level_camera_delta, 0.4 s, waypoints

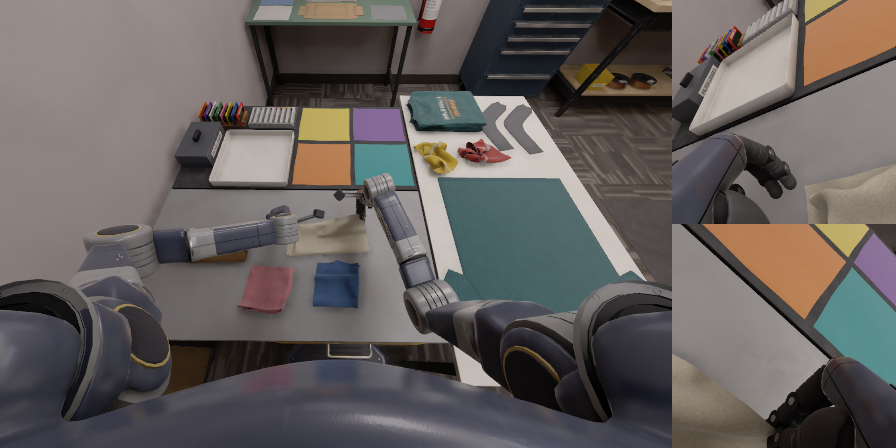R 92 701 437, 2 97 -24, -7 24 97, 0, tips 15 42 126, 26 49 125, 5 49 126, -10 43 56, -22 41 51. L -163 702 391, -2 100 4, 41 5 -91, 39, tips 15 -19 124, 24 -73 126, 6 -74 125, -10 -40 65, -21 -39 59. Base. Head 0 60. Camera 1530, 0 87 50, 100 0 0

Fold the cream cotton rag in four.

R500500500500500500501t503528489i494488495m500487493r500500500l500500500 L496492504499508500503t500501500i500498499m500498500r500500500l500500501 E501500
